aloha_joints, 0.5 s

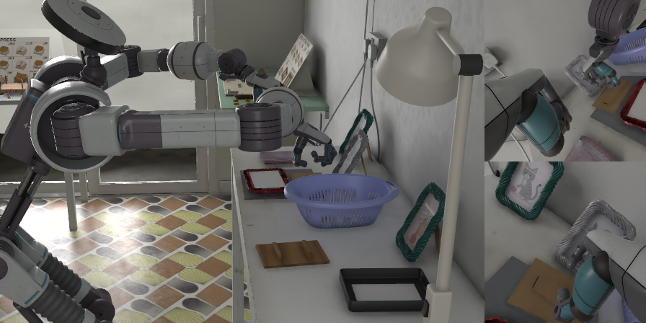R joints 125 29 -100 98 56 -77 86, 827 -19 56, 0 0 -100, 98 -19 0, 26, tips 24 26 133, 25 91 135, 9 54 93. L joints 120 65 -85 110 88 -38 4, 772 208 175, 25 -22 -94, -70 63 -33, 0, tips 30 -55 100, 26 -60 154, 8 -54 93. Torso joints 403. Base. Camera 27 -1961 827, 26 90 -34, 96 -27 0
[2.097, 1.137, -1.487, 1.915, 1.543, -0.668, 0.071, 0.00, 0.030, -0.055, 0.100, 0.026, -0.060, 0.154, 0.008, -0.054, 0.093, 2.177, 0.504, -1.738, 1.706, 0.977, -1.348, 1.500, 0.22, 0.024, 0.026, 0.133, 0.025, 0.091, 0.135, 0.009, 0.054, 0.093, 0.403, 0.000, 0.000, 0.000]

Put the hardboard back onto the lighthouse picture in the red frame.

[2.089, 1.137, -1.493, 1.915, 1.539, -0.660, 0.071, 0.00, 0.030, -0.055, 0.100, 0.026, -0.059, 0.154, 0.008, -0.054, 0.093, 2.108, 0.470, -1.764, 1.700, 0.907, -1.331, 1.560, 0.22, 0.024, 0.026, 0.133, 0.025, 0.090, 0.135, 0.009, 0.054, 0.093, 0.407, 0.000, 0.000, 0.000]
